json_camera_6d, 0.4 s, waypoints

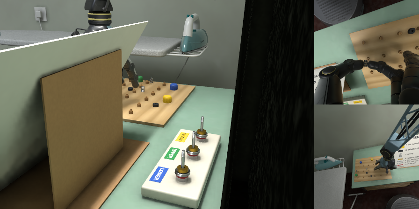R -151 -41 842, -2 94 34, 59 -26 77, 8, tips 0 -19 158, 30 106 170, 0 12 160, -30 105 170. Camera 1077, 2 -94 -34
{"arm": {"position": [-0.151, -0.041, 0.842], "rotation": [-0.808, -0.216, 0.549, 0.589, -0.259, 0.765], "gripper": 0.008, "thumb": [0.000, -0.019, 0.158], "index": [0.030, 0.106, 0.170], "middle": [0.000, 0.012, 0.160], "ring": [-0.030, 0.105, 0.170]}}

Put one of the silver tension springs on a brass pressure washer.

{"arm": {"position": [-0.049, -0.044, 0.821], "rotation": [-0.970, -0.100, 0.220, 0.241, -0.321, 0.916], "gripper": 0.000, "thumb": [0.000, -0.017, 0.157], "index": [0.030, 0.106, 0.170], "middle": [0.000, 0.008, 0.158], "ring": [-0.030, 0.106, 0.170]}}
